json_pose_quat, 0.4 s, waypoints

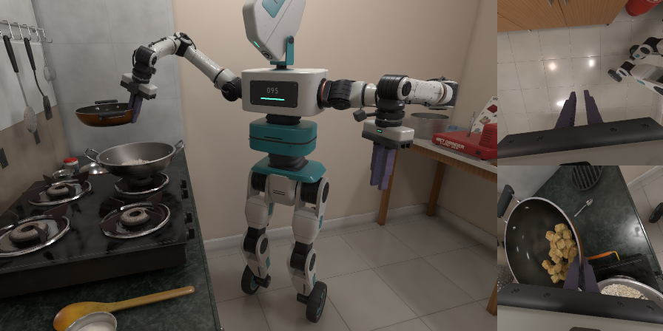R 419 -497 301, 8 -41 -91, -20 89 -42, 7. L 370 437 199, 0 0 -100, -64 -76 0, 20. Base. Camera 1189 500 545, -80 -47 -36, -50 86 -2
{"right": {"position": [0.419, -0.497, 0.301], "rotation": [0.018, -0.106, 0.971, -0.214], "gripper": 0.007}, "left": {"position": [0.370, 0.437, 0.199], "rotation": [0.002, -0.939, 0.343, -0.001], "gripper": 0.020}, "base": [0.000, 0.000, 0.000]}

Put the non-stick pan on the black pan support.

{"right": {"position": [0.452, -0.473, 0.305], "rotation": [0.033, -0.165, 0.960, -0.223], "gripper": 0.000}, "left": {"rotation": [0.001, -0.939, 0.343, -0.001]}}
